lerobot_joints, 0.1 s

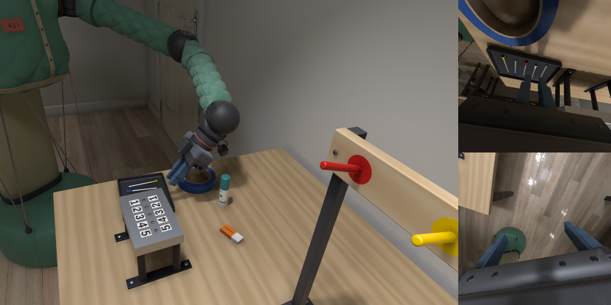R joints -11 113 12 111 111 -82 24, 627 -573 320, 0 0 -100, 0 -100 0, 110. L joints 79 10 -86 56 -62 82 -86, 904 -136 71, -38 -48 -79, 79 -61 0, 15. Torso joints 594. Camera 1335 -668 583, -39 76 -53, 86 50 9
{"right_j1.pos": -11.1, "right_j2.pos": 112.8, "right_j3.pos": 12.1, "right_j4.pos": 110.8, "right_j5.pos": 110.7, "right_j6.pos": -82.1, "right_j7.pos": 24.0, "right_grip.pos": 100, "left_j1.pos": 79.2, "left_j2.pos": 10.0, "left_j3.pos": -85.7, "left_j4.pos": 55.8, "left_j5.pos": -62.5, "left_j6.pos": 81.7, "left_j7.pos": -86.4, "left_grip.pos": 14, "t1.pos": 594.1}

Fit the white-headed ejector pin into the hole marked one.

{"right_j1.pos": -11.0, "right_j2.pos": 112.8, "right_j3.pos": 12.1, "right_j4.pos": 110.8, "right_j5.pos": 110.7, "right_j6.pos": -82.1, "right_j7.pos": 24.0, "right_grip.pos": 100, "left_j1.pos": 78.7, "left_j2.pos": 10.0, "left_j3.pos": -85.6, "left_j4.pos": 56.6, "left_j5.pos": -62.6, "left_j6.pos": 80.6, "left_j7.pos": -85.7, "left_grip.pos": 14, "t1.pos": 594.1}
